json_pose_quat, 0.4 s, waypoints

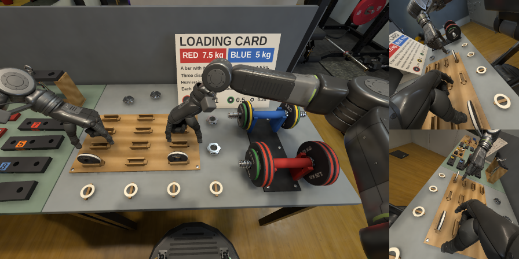R 400 22 909, -26 -7 -96, 13 99 -11, 57, tips 15 -3 125, 15 96 126, 7 43 74, -10 40 66, -21 39 60. L 397 304 901, -24 -4 -97, -13 99 -1, 57, tips 15 2 125, 15 -96 126, 6 -43 75, -10 -40 66, -22 -39 59. Base. Head -2 47. Camera 115 0 1322, 61 -2 -79, -3 -100 0
{"right": {"position": [0.400, 0.022, 0.909], "rotation": [0.127, -0.073, -0.988, 0.045], "gripper": 0.057, "thumb": [0.015, -0.003, 0.125], "index": [0.015, 0.096, 0.126], "middle": [0.007, 0.043, 0.074], "ring": [-0.010, 0.040, 0.066], "little": [-0.021, 0.039, 0.060]}, "left": {"position": [0.397, 0.304, 0.901], "rotation": [0.122, 0.065, -0.990, 0.013], "gripper": 0.057, "thumb": [0.015, 0.002, 0.125], "index": [0.015, -0.096, 0.126], "middle": [0.006, -0.043, 0.075], "ring": [-0.010, -0.040, 0.066], "little": [-0.022, -0.039, 0.059]}, "base": [0.000, 0.000, 0.000], "head": [-0.032, 0.819]}

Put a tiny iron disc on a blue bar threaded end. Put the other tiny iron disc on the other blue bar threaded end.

{"right": {"position": [0.383, 0.055, 0.888], "rotation": [0.126, -0.011, -0.991, 0.051], "gripper": 0.058, "ring": [-0.010, 0.040, 0.065]}, "left": {"position": [0.384, 0.348, 0.888], "rotation": [0.123, 0.000, -0.992, 0.001], "thumb": [0.015, 0.003, 0.125]}}
